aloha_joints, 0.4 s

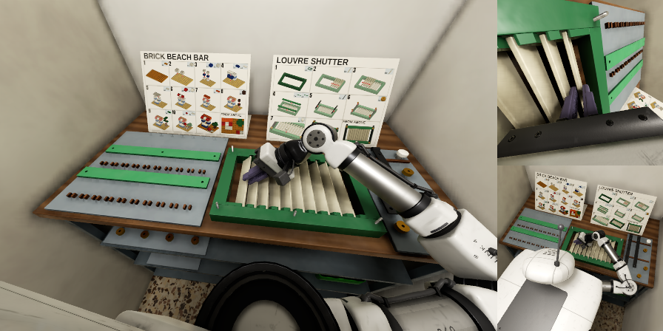R joints 76 90 -75 132 130 -67 47, 561 88 856, -8 70 -71, -8 71 70, 11. Torso joints 449. Base. Camera 249 18 1241, 68 16 -72, 22 -97 0
[1.335, 1.565, -1.302, 2.306, 2.261, -1.174, 0.820, 0.10, 0.449, 0.000, 0.000, 0.000]

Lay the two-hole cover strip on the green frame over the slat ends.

[1.271, 1.626, -1.226, 2.257, 2.336, -1.246, 0.802, 0.10, 0.448, 0.000, 0.000, 0.000]
